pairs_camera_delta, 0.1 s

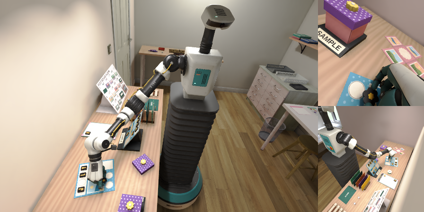R -297 407 876, 8 78 62, 8 61 -79, 16, tips 18 25 107, 18 67 108, 6 45 63, -10 43 56, -22 42 51. Base. Camera 888, 9 -81 -59

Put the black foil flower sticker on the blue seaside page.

position x=+21 y=+12 z=+0 rotation rx=-0.4 ry=-6.4 rz=-4.9 grip=-15 thumb thumb_x=+0 thumb_y=+12 thumb_z=-6 index index_x=+1 index_y=-11 index_z=-4 middle middle_x=+0 middle_y=+0 middle_z=+0 ring ring_x=+0 ring_y=+0 ring_z=+0 little little_x=+0 little_y=+0 little_z=+0 | base forward=+0 left=+0 turn_left=+0.0
